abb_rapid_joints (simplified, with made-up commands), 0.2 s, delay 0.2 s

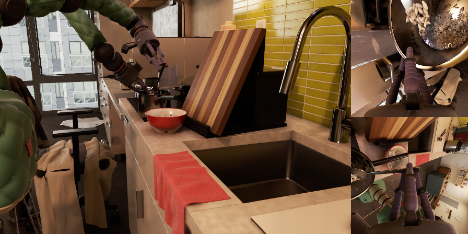R joints -43 75 4 41 -58 100 11, 608 117 1130, 27 -71 -65, 53 -46 71, 20. L joints 9 -4 64 87 -135 27 76, 588 286 1005, 70 21 -68, -34 -74 -58, 14. Torso joints 303. Camera 353 -933 1205, 27 93 -24, 96 -28 0
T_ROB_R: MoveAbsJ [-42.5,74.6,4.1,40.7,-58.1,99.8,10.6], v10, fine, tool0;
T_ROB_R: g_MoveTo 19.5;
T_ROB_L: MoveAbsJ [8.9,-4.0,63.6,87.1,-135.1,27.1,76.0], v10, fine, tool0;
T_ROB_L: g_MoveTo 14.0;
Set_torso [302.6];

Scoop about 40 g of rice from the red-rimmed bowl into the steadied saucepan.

T_ROB_R: MoveAbsJ [-45.2,84.6,-0.2,32.2,-69.2,106.8,4.1], v200, fine, tool0;
T_ROB_R: g_MoveTo 0.2;
T_ROB_L: MoveAbsJ [8.5,-3.2,63.2,87.1,-134.0,28.4,74.9], v20, fine, tool0;
T_ROB_L: g_MoveTo 7.5;
